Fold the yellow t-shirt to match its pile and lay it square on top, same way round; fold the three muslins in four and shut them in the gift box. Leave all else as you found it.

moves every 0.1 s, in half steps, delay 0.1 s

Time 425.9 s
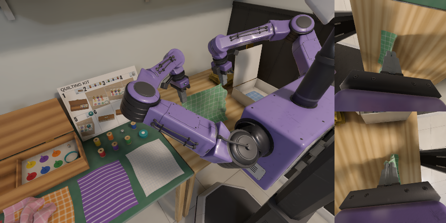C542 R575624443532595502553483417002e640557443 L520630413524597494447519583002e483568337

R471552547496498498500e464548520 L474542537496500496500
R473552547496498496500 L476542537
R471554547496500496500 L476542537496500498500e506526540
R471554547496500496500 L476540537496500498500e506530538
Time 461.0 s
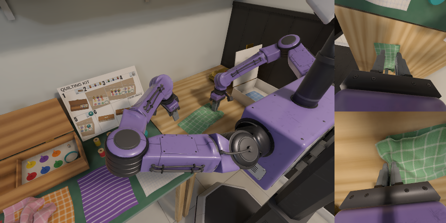C542 R574678450494600495424493436009e648579454 L508641397525595518442500582030e477580305

R498504500
R498498500500500500500
R496486498502500500497
R494470497502500498500
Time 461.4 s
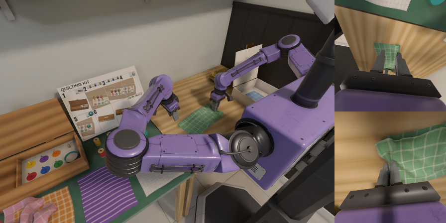C542 R574678450494600495424492436004e649579454 L508641397525595518442500582030e477580305

R491452493504500498497
R493452493
R495466494502500498500
hold
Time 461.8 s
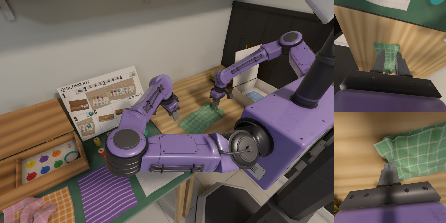C542 R572671449495600497423494436003e648575453 L508641397525595518442500582030e477580305

R500494500500500498500
R500498500500500498504
hold
hold
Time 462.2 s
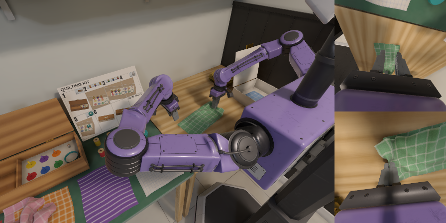C542 R572670449496600496423495436004e648574453 L508641397525595518442500582030e477580305

hold
hold
R495480494
R489458489e501482494
R482436482e503472490
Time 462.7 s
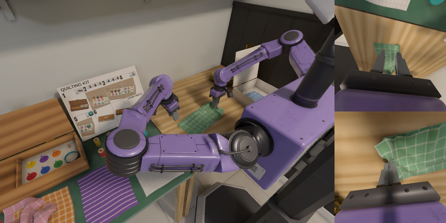C542 R572669448496600497423495436004e647574453 L508641397525595518442500582030e477580305

R482432478e501468488
R486448481e499476490
R493470489
hold
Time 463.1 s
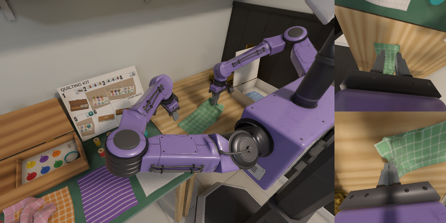C542 R569659445496600497423495436004e648569451 L508641397525595518442500582030e477581305

hold
hold
R493476493
R486454485502500500500
R480432478
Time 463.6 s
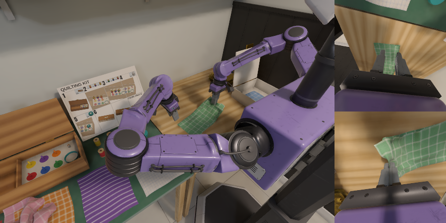C542 R569658445496600496423495436004e647569451 L508641397525595518442500582030e477581305

R477426474502500498500e486462481
R475426474e486464481
R473426473502500496500e482464480
R473426471e480464478
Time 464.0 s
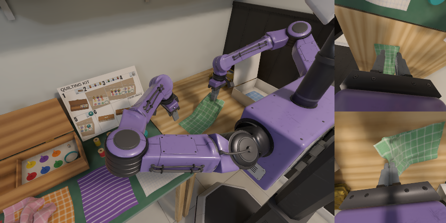C542 R566647441497600498423496436004e646563448 L508641397525595518442500582030e477581305

R470426467502502498500e477464476
R470426467
R473428469
R481428474502502498500
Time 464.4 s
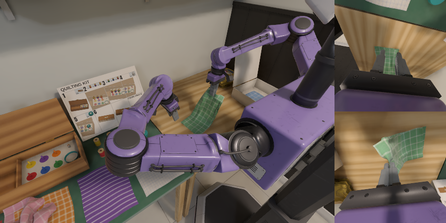C542 R561636437498600498423497436004e643557444 L508641397525595518442500582030e477580305

R491428477502502500500
R500428480504504500500e507468475
R506428481504504502500e516470478
R510430483504506502500e520472478
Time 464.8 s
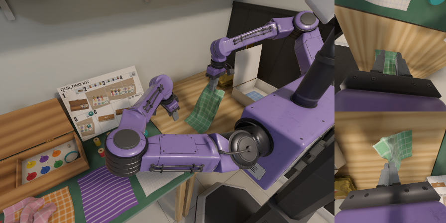C542 R559625433498600500422498437004e642551440 L507641397525595518442500582030e477580305

R513430487504506502500e522470476
R515432488504506502500e522472476
R515434490504504502500
R517436492504504502500
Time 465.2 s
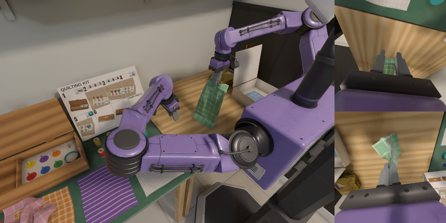C542 R561614430497600502420499440004e645547436 L508641397525595518442500582030e477581305

R522440496506504501500
R528444499504506502500
R536448502504506502500
R545450507504506502500e549492489
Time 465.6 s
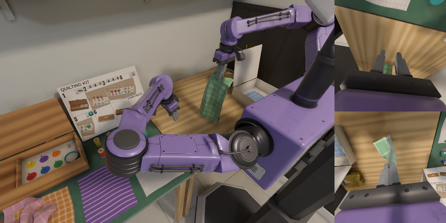C542 R564604429496600505419500442004e649543432 L508641397525595518442500582030e477580305

R553452510504506502500
R560454514504506502500
R560458516504506502500
R545472511
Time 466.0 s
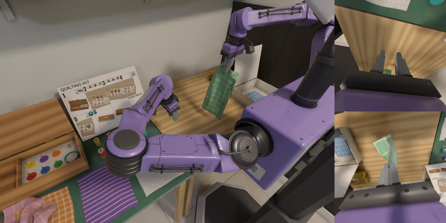C542 R571596431495600507417500444004e658541430 L508641397525595518442500582030e477581305

R527484507
hold
hold
hold
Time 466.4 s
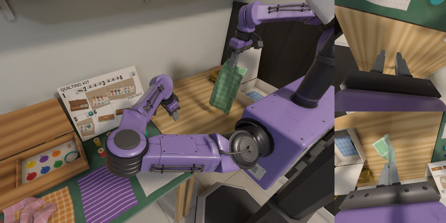C542 R577592432494599509416500446004e664541429 L508641397525595518442500582030e477581305

hold
hold
hold
hold
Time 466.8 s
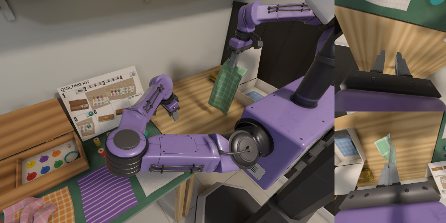C542 R577592432495599509416500446004e664541429 L508641397525595518442500582030e477581305

hold
hold
hold
hold
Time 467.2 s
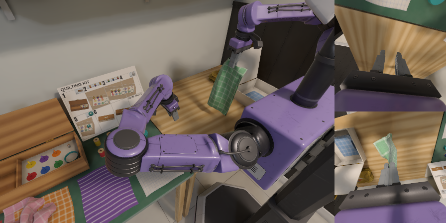C542 R577592432495599509416500446004e664541429 L508641397525595518442500582030e477581305

hold
hold
hold
hold
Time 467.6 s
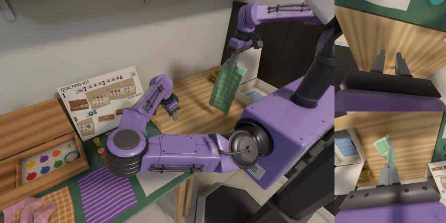C542 R577592432495599509416500446004e664541429 L508641397525595518442500582030e477581305

hold
hold
hold
hold
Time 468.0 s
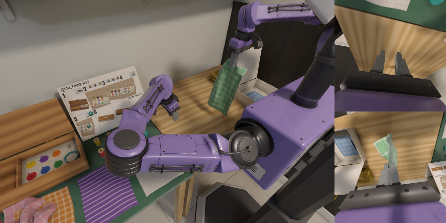C542 R577592432495599509416500446004e664541429 L508641397525595518442500582030e477581305

hold
hold
hold
R502498500
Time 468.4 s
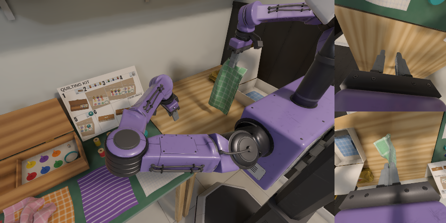C542 R577592432495599509416500446004e664541429 L508641397525595518442500582030e477581305

R515492504500502500500
R529484511500504500500
R542478518e540510500
R548474519500506500500e543518505
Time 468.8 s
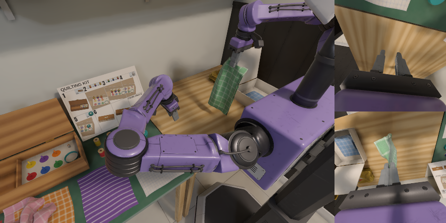C542 R578592433495599509416500446004e665542429 L507641397525595518442500582030e477581305

R550476521500506500500e542526514
R549478523500508500500e541526512
R549482525e539530512
R551484525500506498500e539532512
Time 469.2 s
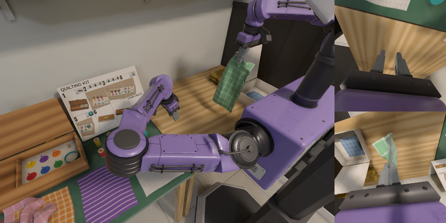C542 R586588436494599509414499449004e672545430 L508641397525595518442500582030e477580305

R553488525500506498500e539532510
R553492525e541528506
R553494527500506500500e541532506
R553494528e541536508
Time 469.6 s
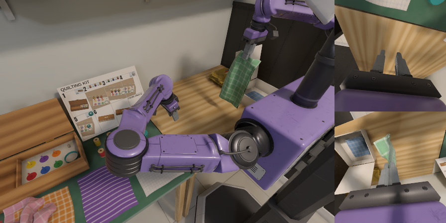C542 R594586440495599509413500452004e679550432 L508641397525595518442500582030e477581305

R556496530502506500500e539538506
R556496532
R558496532500504498500
R556496532500504498500
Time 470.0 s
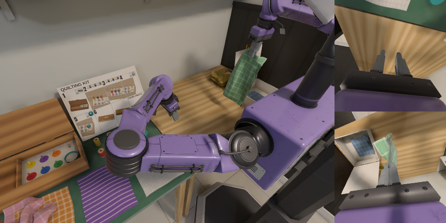C542 R603585445494599509411499454004e685556433 L508641397525595518442500582030e477581305

R556496534500504498500
R556498534e532534501
R554498534500504500500e531540505
R554500532500506500500e529542505
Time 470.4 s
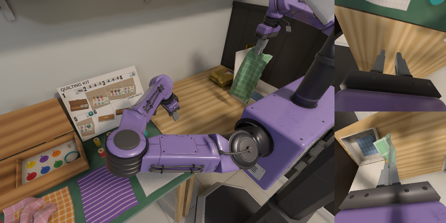C542 R612584451495599509410500456004e692562432 L508641397525595518442500582030e477580305

R554502534
R554502534500506498500
R556506534
R556510534500506498500
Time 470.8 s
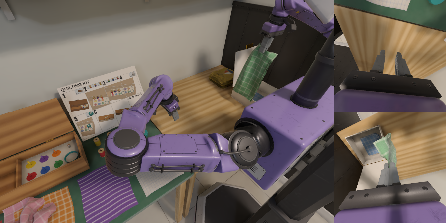C542 R620585455495599509409499458004e696566432 L508641397525595518442500582030e477581305

R556516534502506500500
R552522535502506500500
R545526529502506500500
R535530524
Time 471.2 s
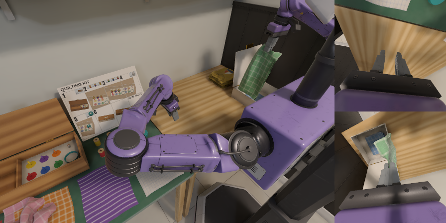C542 R629587461495599510408500461004e700572431 L508641397525595518442500582030e477581305

R526536517500504498500
R517546512498502498500
R513558507
R509564505498500498500
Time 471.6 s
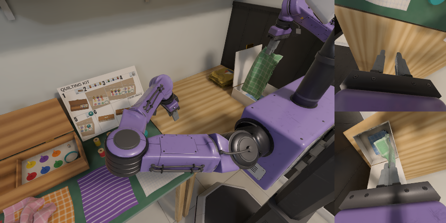C542 R634592464496599510407500463004e703578430 L508641397525595518442500582030e477581305

R504550502
R502530500
hold
hold
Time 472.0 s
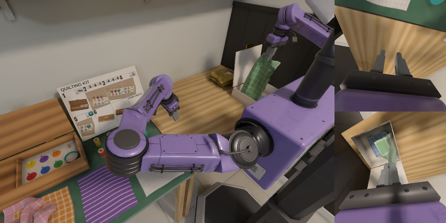C542 R635600465497600509407500462004e705583430 L508641397525595518442500582030e477581305

R500500500
hold
hold
hold
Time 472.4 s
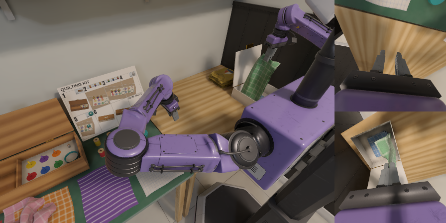C542 R635601465497600509407500462004e705584430 L508641397525595518442500582030e477581305

hold
hold
hold
hold
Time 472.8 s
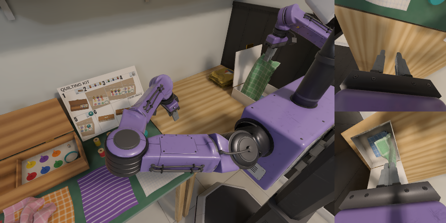C542 R635601465497600509407500462004e705584430 L508641397525595518442500582030e477581305

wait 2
R502518502496500502500
R506538503494500505500
R513550509493500507500
R519552512493498507500
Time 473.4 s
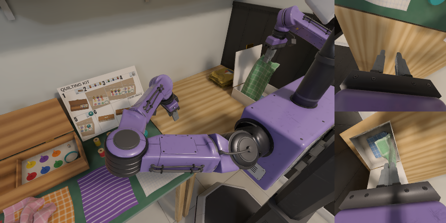C542 R635605465495600506407498462004e706587429 L507641397525595518442500582030e477581305

R526546515493498509500
R530542519493498509500
R535540522493498509500
R537540524495496507500
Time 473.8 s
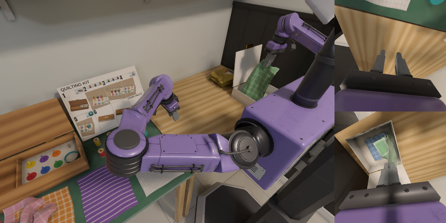C542 R640612468490599502408492461004e709595427 L508641397525595518442500582030e477581305

R539540526495496507500e516536480
R541542526496494504500e514532478
R543542528496496504500e510530481
R543542528496494502500
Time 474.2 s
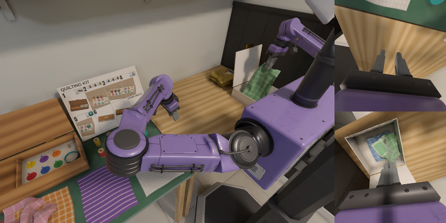C542 R645618472487599499409488459004e710600425 L508641397525595518442500582030e477581305

R543544528496494502500
R545546527496494500500
R545548527498494498500
R545548527498494498500
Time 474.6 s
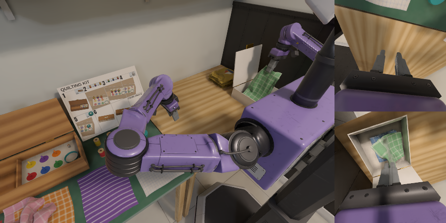C542 R652625476486599497411486457004e712604422 L508641397525595518442500582030e477581305

R543548530498494496500
R543548530
R543546530499496494500
R543546528501494494500
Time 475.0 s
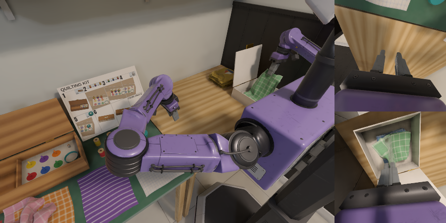C542 R659632480487599495412486454004e712608420 L508641397525595518442500582030e477581305

R541546526503494492500
R537546522503494492500e503508492
R534544520505496491500
R532542517505496489500
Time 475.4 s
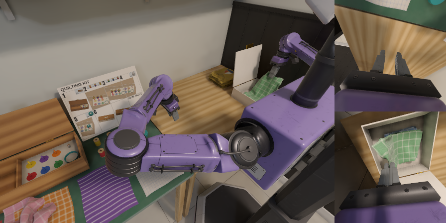C542 R665640485491600495413490451004e712610419 L508641397525595518442500582030e477581305

R523530512
R513516507
hold
hold
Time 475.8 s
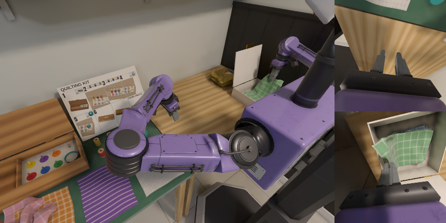C542 R669644486495600497413495450004e713611418 L508641397525595518442500582030e477580305

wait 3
R491508495502502496500
R483514490503504494500
R474522485505506489500
R472522483507506489500
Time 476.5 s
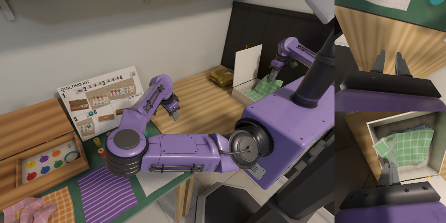C542 R668645486497600498413496451004e713611418 L508641397525595518442500582030e477580305

R470522483507504489500
R466522482507504491500
R464522482505502489500
R462522480505502491500
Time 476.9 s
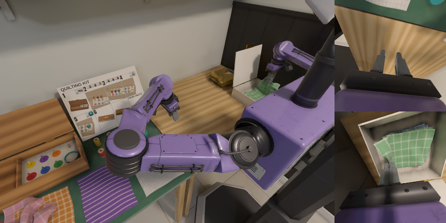C542 R663649483503600501412503453004e713611418 L508641397525595518442500582030e477580305

R460522480505502489500
R460524480505502491500
R460526480505502491500
R462528480505502491500
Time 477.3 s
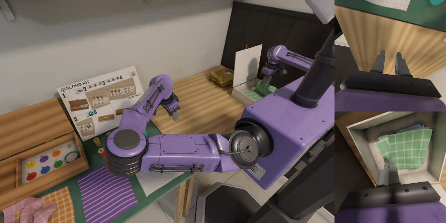C542 R656653480509599504411510455004e712608421 L508641397525595518442500582030e477580305

R462528480505504491500
R462528480505502491500
R462532480503502492500
R462534480503502494500
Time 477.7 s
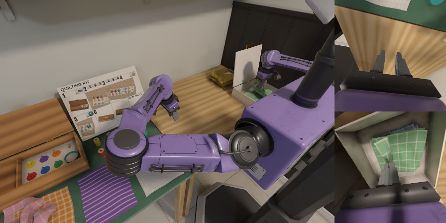C542 R650657477514599507411516456004e710603425 L508641397525595518442500582030e477580305

R462538480503502494500
R460540480503500494500
R460542480503500494500
R462542482
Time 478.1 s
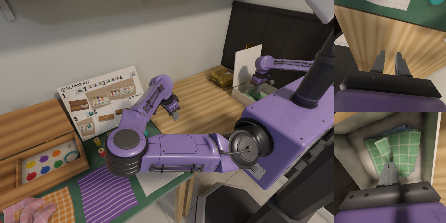C542 R645662474518598508412519457004e708598429 L508641397525595518442500582030e477580305

R472530487502500498500
hold
hold
hold
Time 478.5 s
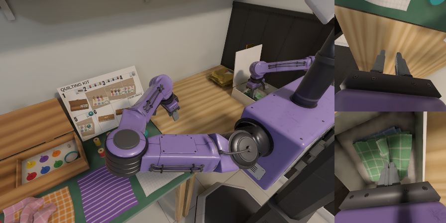C542 R640668472520598509412522457004e703591434 L507641397525595518442500582030e477580305

R500500500
hold
hold
R489504495502502498500
R481506490502504498500
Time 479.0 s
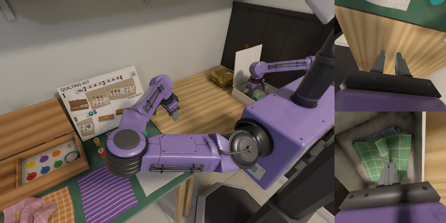C542 R640668472520598509412522457004e703591434 L508641397525595518442500582030e477580305

R470510485
R470510485500502500500e468468523
R477506488
hold
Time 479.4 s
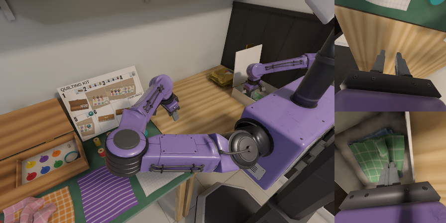C542 R636670470521597510412523459004e699587437 L507641397525595518442500582030e477580305

R496500496
hold
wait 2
R500500500500500500520
hold
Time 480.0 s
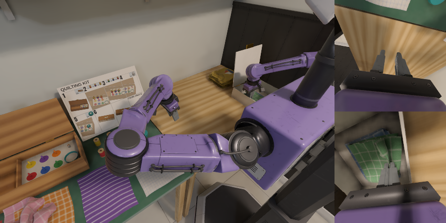C542 R635670469520597510412522459004e697586438 L508641397525595518442500582030e477581305

hold
hold
hold
hold
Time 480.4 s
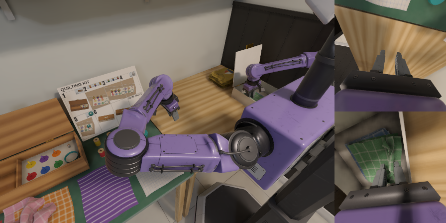C542 R635670469520597510412522459024e697586438 L508641397525595518442500582030e477581305

R500492498
R498480498
R494460497
R489438493
R487418491498500502500
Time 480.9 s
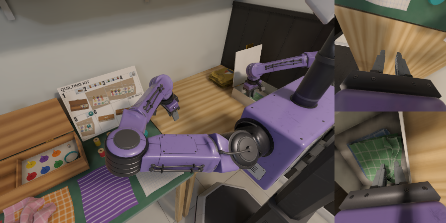C542 R634667469520597510412522459024e698585438 L508641397525595518442500582030e477581305

R485400490496498504500
R487410491497496506500
R491438493
hold
